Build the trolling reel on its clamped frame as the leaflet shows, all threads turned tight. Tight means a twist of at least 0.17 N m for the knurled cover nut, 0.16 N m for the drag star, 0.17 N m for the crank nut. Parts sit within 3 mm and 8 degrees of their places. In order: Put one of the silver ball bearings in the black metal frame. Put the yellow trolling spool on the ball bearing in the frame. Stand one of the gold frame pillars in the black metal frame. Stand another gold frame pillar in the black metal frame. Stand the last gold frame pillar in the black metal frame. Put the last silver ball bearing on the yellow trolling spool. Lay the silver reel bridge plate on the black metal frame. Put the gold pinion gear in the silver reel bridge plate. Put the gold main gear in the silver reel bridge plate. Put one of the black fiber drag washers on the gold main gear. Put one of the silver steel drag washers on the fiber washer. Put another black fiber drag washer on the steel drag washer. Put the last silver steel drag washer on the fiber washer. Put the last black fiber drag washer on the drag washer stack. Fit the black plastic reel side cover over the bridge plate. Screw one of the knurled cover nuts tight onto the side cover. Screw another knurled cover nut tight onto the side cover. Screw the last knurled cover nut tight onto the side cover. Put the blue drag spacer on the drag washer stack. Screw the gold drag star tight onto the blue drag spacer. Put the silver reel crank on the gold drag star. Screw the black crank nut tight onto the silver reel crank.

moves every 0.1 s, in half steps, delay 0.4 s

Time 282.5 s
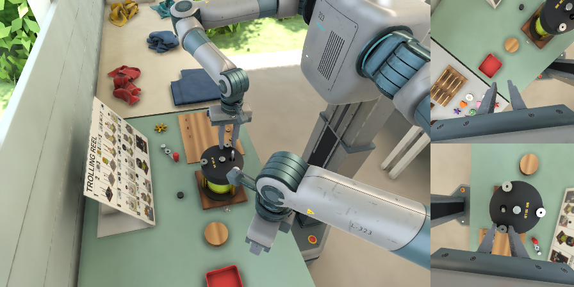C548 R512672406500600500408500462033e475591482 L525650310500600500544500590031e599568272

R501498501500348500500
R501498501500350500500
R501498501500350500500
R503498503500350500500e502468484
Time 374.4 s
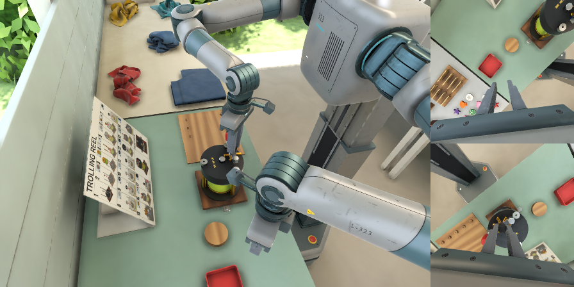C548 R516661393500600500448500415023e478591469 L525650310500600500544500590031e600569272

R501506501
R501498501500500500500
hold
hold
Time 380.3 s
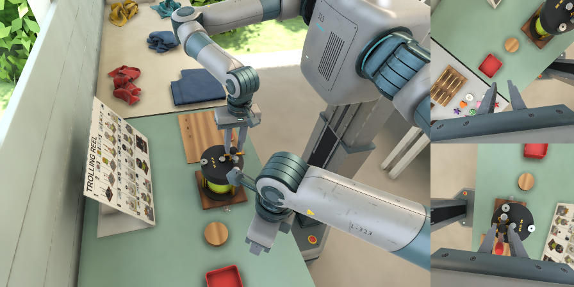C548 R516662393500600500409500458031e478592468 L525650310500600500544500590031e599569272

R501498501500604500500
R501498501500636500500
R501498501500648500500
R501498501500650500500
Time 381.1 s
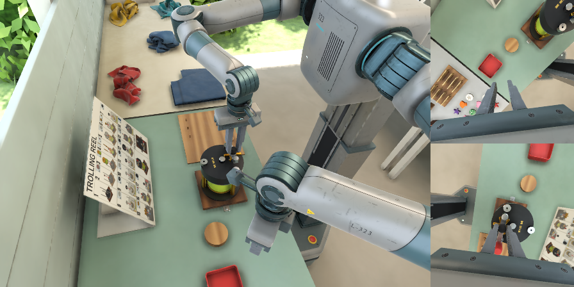C548 R516662393500600501400500492023e478593469 L525650310500600500544500590031e599569272

R501498501500418500510
R501498501500372500508
R501498501499356501500
R501500504500352500500
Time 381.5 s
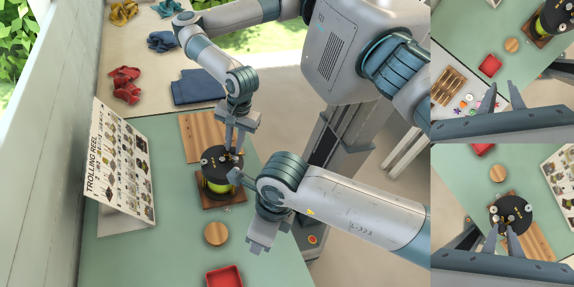C548 R516662393500600500411500546023e478596469 L525650311500600500544500590031e600569272

R501498504500350500500
R501498504500350500500
R503498503500378500500
R503498503499462499500
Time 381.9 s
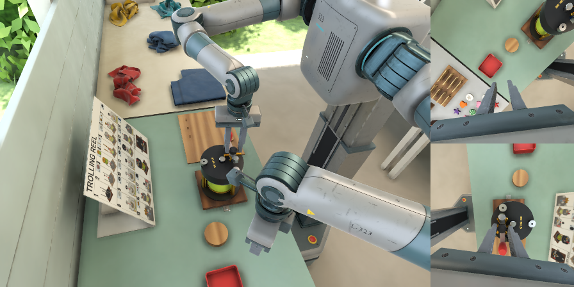C548 R516662393500600500404500474031e478592469 L525650310500600500544500590031e600569272

R503498503500550500487
R500498503500614500500
R501500501500640500500e503520500
R501500501500648500500
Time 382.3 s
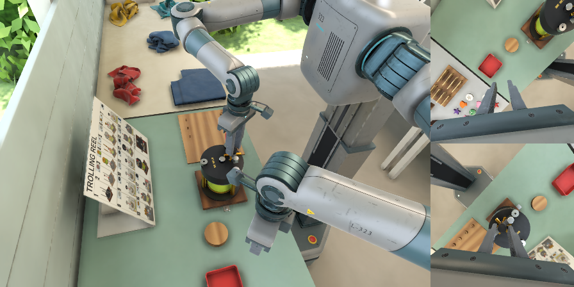C548 R516662393500600500441500420031e477589468 L525650310500600500544500590031e599569272

R501500501500650500500
R501500501500652500500
R501498501500638500500
R501498501499594501500
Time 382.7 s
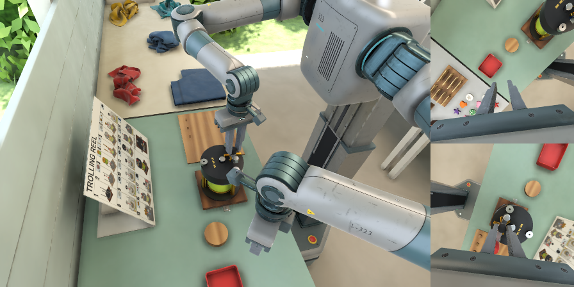C548 R516662393500600500403500475024e478592469 L525650310500600500544500590031e599569272

R501498501499550501500
hold
hold
hold
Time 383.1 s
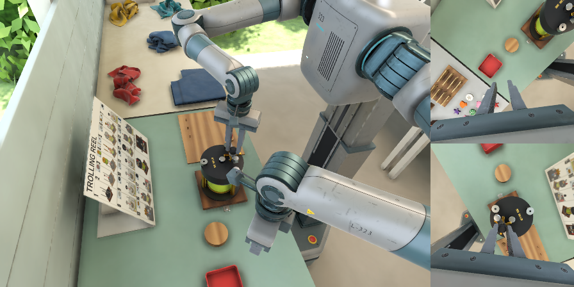C548 R516662393500600500415500552024e478596469 L525650310500600500544500590031e599569272

R501498501500454500510
R501498501500406500507
R503498503500370500500
R501500504500356500500
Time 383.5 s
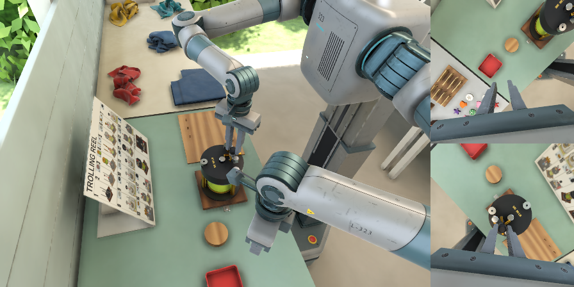C548 R516662393500600500417500556024e478597469 L525650310500600500544500590031e599569272

R501500504500352500500
R501498504499352499500
R501498504499352499500
R501498504500366500500
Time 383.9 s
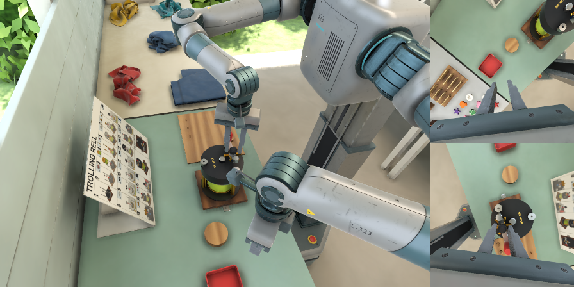C548 R516662393500600500400500500031e478593469 L525650310500600500544500590031e599569272

R503498503500444500500
R503498503500534500487
R501498501500604500500
R501498501500636500500
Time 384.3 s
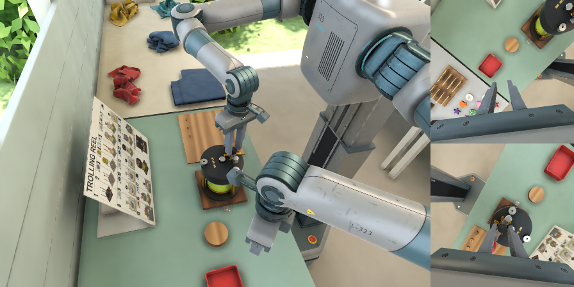C548 R516662393500600500432500427031e477589469 L525650310500600500544500590031e599569272

R501498501500648500500
R501498501499650501500
R501498501499652501500
R501498501499650501500e504524501
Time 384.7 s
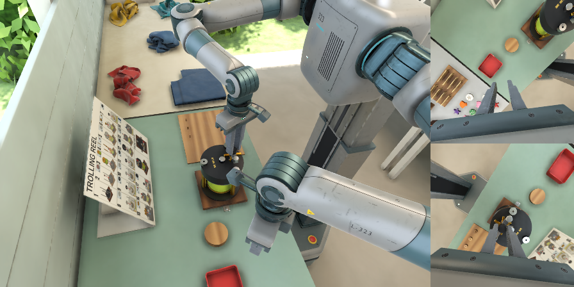C548 R516662393500600500412500453024e478591469 L525650310500600500544500590031e599569272

R501498501500592500500
R501498501500500500500
R501498501500418500510
R501498501499372501507
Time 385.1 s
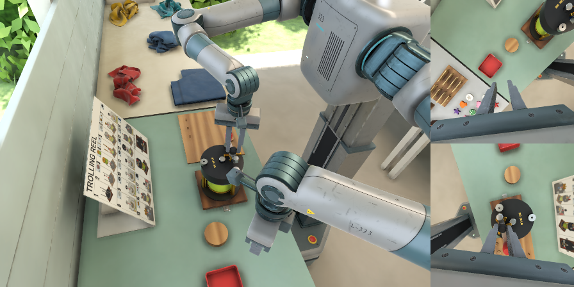C548 R516662393500600500407500536024e478596469 L525650310500600500544500590031e599569272

R503498503499356501500
R501498504500352500500
R501498504500350500500
R501498504500350500500
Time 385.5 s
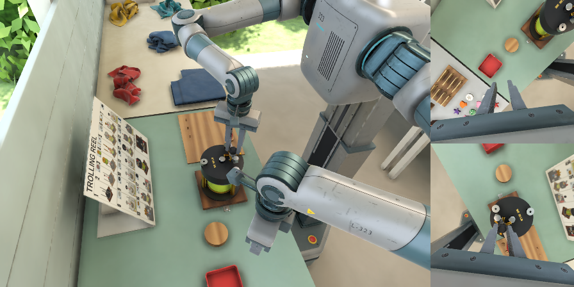C548 R516662393500600500401500517031e478594469 L525650310500600500544500590031e599568272

R503498503500378500500
R503498503500462500500
R503500503500550500487
R501500501500614500500
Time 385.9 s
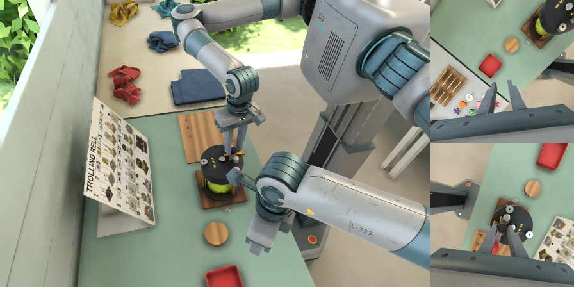C548 R516662393500600500422500438031e477590469 L525650310500600500544500590031e599568272

R500500503500640500500
R500500503500648500500
R501500504499650499500
R501500504500650500500
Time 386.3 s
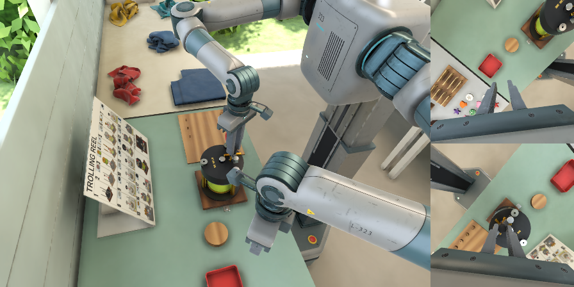C548 R516662393500600500420500440023e477590469 L525650310500600500544500590031e599568272

R501500504500644500500
R503500503500574500500
R503498503500484500510
R503498503500406500508
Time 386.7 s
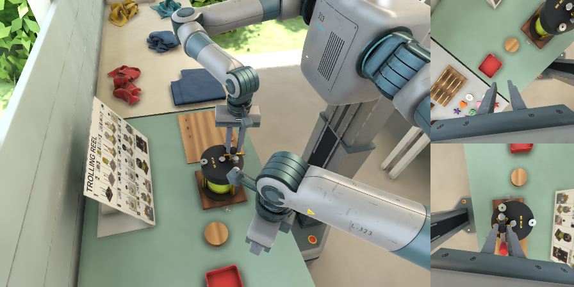C548 R516662393500600500402500519023e478595469 L525650310500600500544500590031e599568272

R501498501500368500500
R501498501500354500500
R501498501500350500500
R501498501500350500500
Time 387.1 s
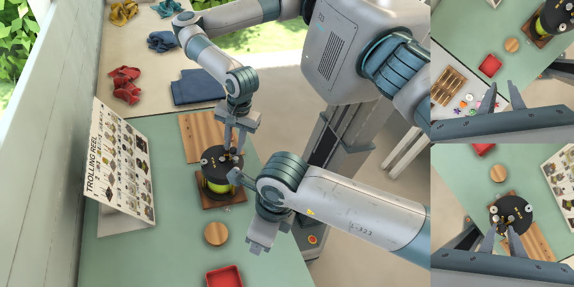C548 R516662393500600500405500532033e478596469 L525650310500600500544500590031e599568272

R501498504500350500500
R501498504500392500500e497476497
R501498504499480499500
R503498503499566499487
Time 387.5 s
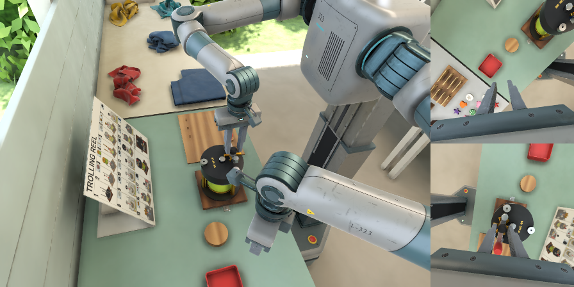C548 R516662393500600500412500452031e478591468 L525650310500600500544500590031e599568272

R501498501500622500500
R501498501500642500500
R501498501500648500500
R501498501500650500500
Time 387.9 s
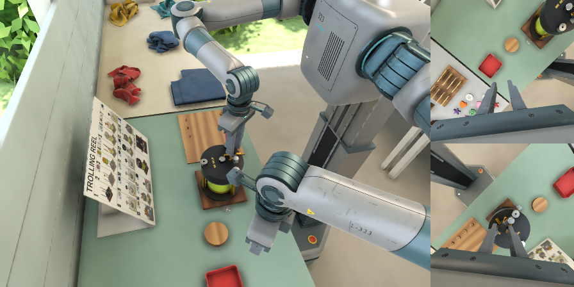C548 R516662393500600500430500429027e477589469 L525650310500600500544500590031e599569272

R501498501500650500500
R501498501500636500500
R501498501499556501500
R501498501499466501510
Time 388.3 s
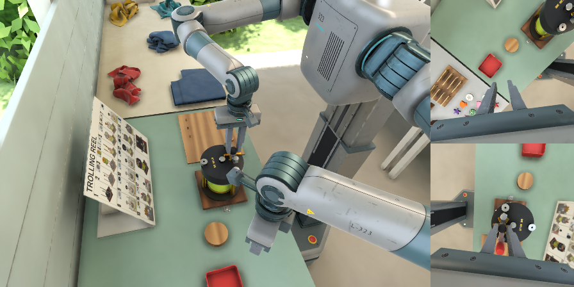C548 R516662393500600500400500502024e478593469 L525650311500600500544500590031e599569272

R501498501499396501507
R503498503500364500500
R501500504500354500500
R501498504500350500500
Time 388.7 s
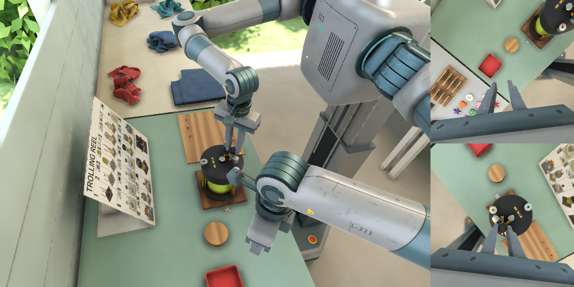C548 R516662393500600500410500544035e478596469 L525650310500600500544500590031e600569272

R501498504500350500500
R503498503500350500500
R501498501500408500500
R501498501500500500500
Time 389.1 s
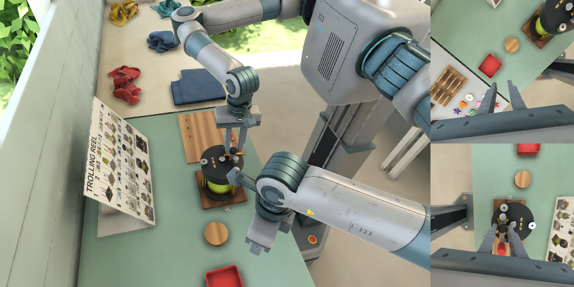C548 R516662393500600500405500468031e478592469 L525650310500600500544500590031e599569272

R501498501500582500487
R503498503500628500500
R501500501500644500500
R501500501500650500500e501522504
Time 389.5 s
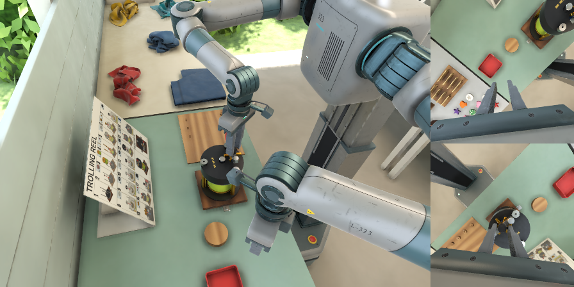C548 R516662393500600500437500422031e477589468 L525650310500600500544500590031e599569272

R501500501500650500500
R501500501500650500500
R503500503499622501500
R503500503499538501500
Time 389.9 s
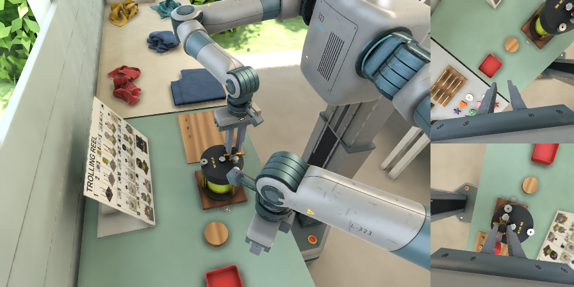C548 R516662393500600500401500486024e478593469 L525650310500600500544500590031e599569272

R503500503499450501510
R503500503500386500507
R501498501500360500500
R500496503500352500500
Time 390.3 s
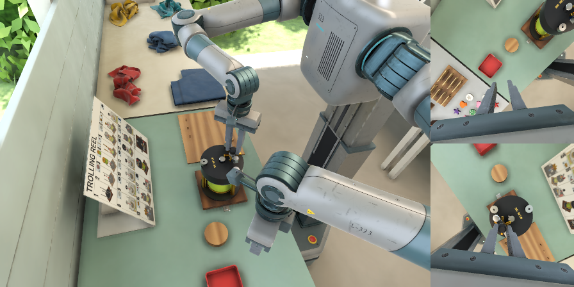C548 R516662393500600500413500550024e478596469 L525650310500600500544500590031e600569272

R500496503500350500500
R501498504500350500500
R503498503500364500500
R503498503500406500500
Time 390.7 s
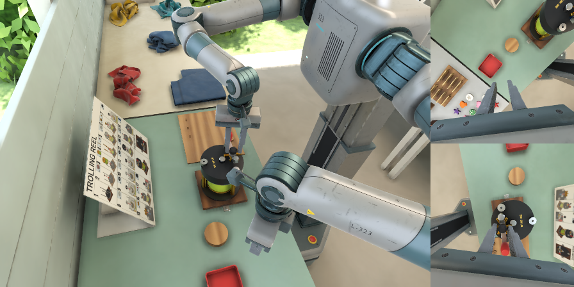C548 R516662393500600500401500484031e478592469 L525650310500600500544500590031e600569272

R501498501500450500500
hold
hold
hold
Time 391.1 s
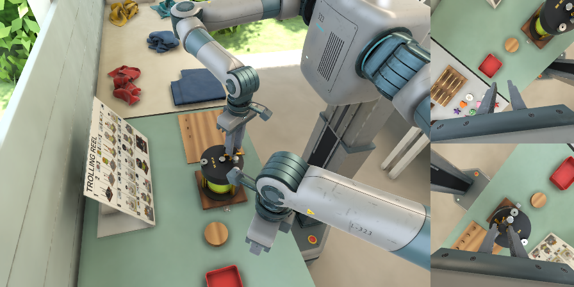C548 R516662393500600500440500420031e477588468 L525650310500600500544500590031e600569272

R501498504500546500487
R501498504500592500500
R503500503500628500500
R503500503500642500500
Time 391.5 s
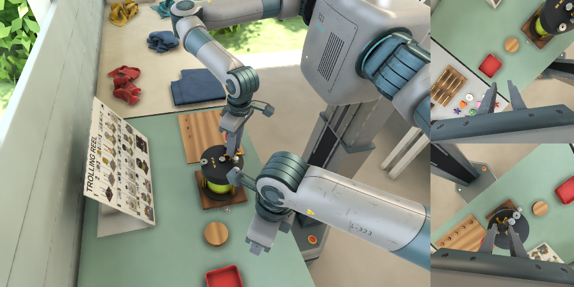C548 R516662393500600500446500416031e477588468 L525650310500600500544500590031e600569272

R503500503500646500500
R503500503499648499500
R503500503500648500500
R501500501500632500500
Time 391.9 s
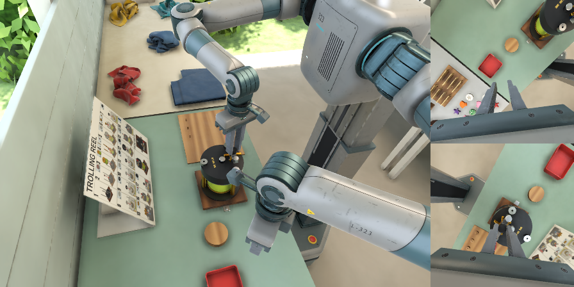C548 R516662393500600500409500460023e477591469 L525650310500600500544500590031e600569272

R501500501500554500500
R501500501500464500510
R501500501500396500508
R501500501500364500500
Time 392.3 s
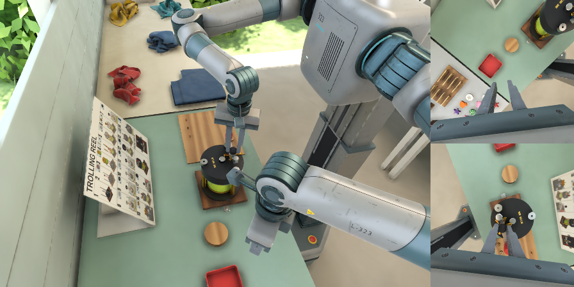C548 R516662393500600500408500539023e478596469 L525650310500600500544500590031e600569272

R501500501500354500500
R501500501499350499500
R503500503499348499500
R501498504499350499500
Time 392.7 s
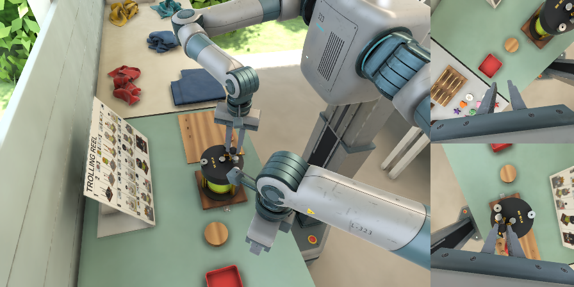C548 R516662393500600501400500505023e478594469 L525650311500600500544500590031e599569272

R501496504499408501500e497478500
R501496504500500500500
R503498503500582500487
R501498501500628500500
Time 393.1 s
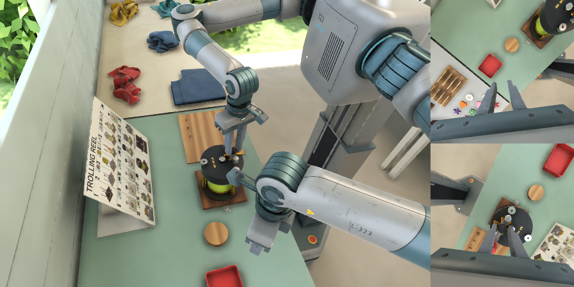C548 R516663393500600500430500429031e477590469 L525650310500600500544500590031e599569272

R503500503500644500500
R503500503500648500500
R501500501500650500500
R501500501500650500500
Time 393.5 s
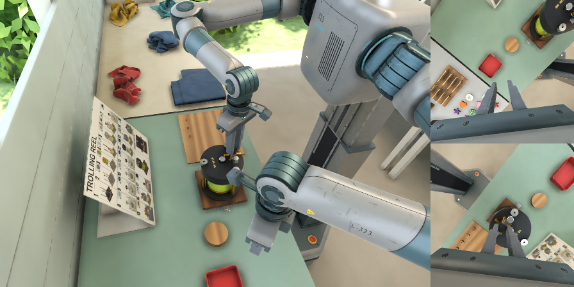C548 R516662393500600500417500444024e477590469 L525650310500600500544500590031e599569272

R501500501500622500500
R501500501500538500500
R501500501499450501510
R501500501499388501507
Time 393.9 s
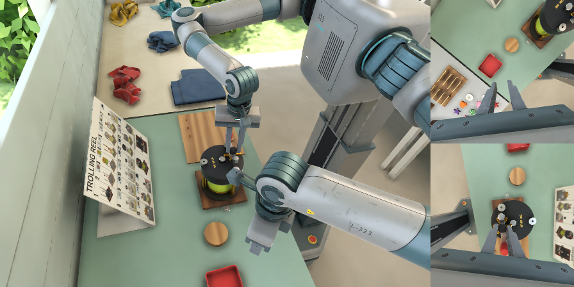C548 R516662393500600500403500524024e478594469 L525650310500600500544500590031e599569272

R503498503500360500500
R503496503500352500500
R501496504500350500500
R501498504500350500500
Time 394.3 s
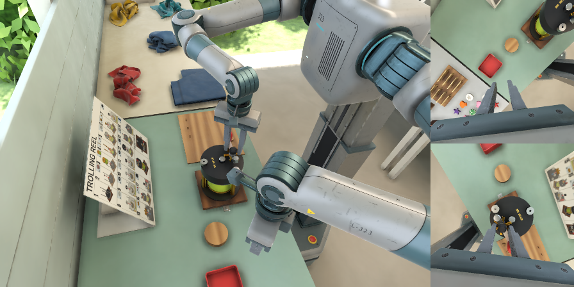C548 R516663393500600500402500521030e478595469 L525650310500600500544500590031e599569272

R500498503500356500500
R501498501500426500500
R501500501500518500487
R503498503500594500500
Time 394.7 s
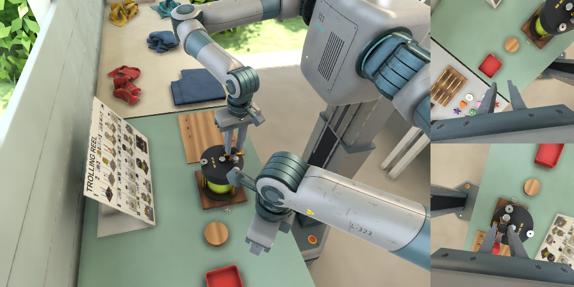C548 R516663393500600500425500433031e477590469 L525650310500600500544500590031e599569272

R503498503500632500500e501516501
R503498503499646499500
R503498503500650500500
R503498503500650500500
